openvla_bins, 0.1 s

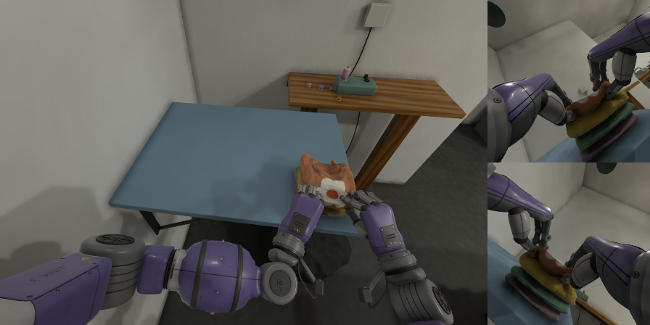R 256 96 531, -16 -33 93, -15 -92 -36, 4, tips 16 33 125, 22 53 126, 5 52 127, -13 47 122. L 172 83 534, 37 -29 88, -26 88 40, 4, tips 15 -34 125, 21 -53 126, 4 -52 127, -13 -47 122. Base. Head 8 48. Camera 545, 0 -67 -74

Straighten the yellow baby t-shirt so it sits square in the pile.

128 128 127 128 128 128 0 128 128 128 128 128 128 128 128 128 128 128 128 128 128 127 128 128 128 0 128 128 128 128 128 128 128 128 128 128 128 128 128 128 128 128 128
